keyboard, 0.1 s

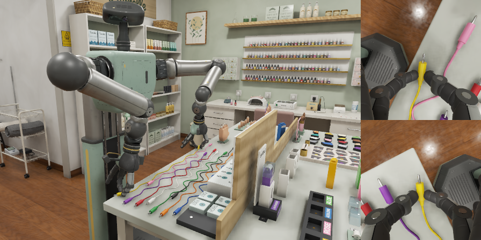R -203 455 818, -21 97 -14, -59 -1 81, 6, tips 0 -13 144, 23 87 141, 0 11 146, -23 87 141. L 108 455 1323, 3 97 24, 99 1 -17, 6, tips 0 13 144, 23 -91 139, 0 -11 146, -23 -91 139. Base. Camera 1323, 0 23 97, 100 -1 0

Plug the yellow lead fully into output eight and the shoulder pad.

R> a1 s2 k1 e3 j1 x6 index 0 0 -1 ring 0 0 -1 L> d2 f1 w2 i2 q3 x6
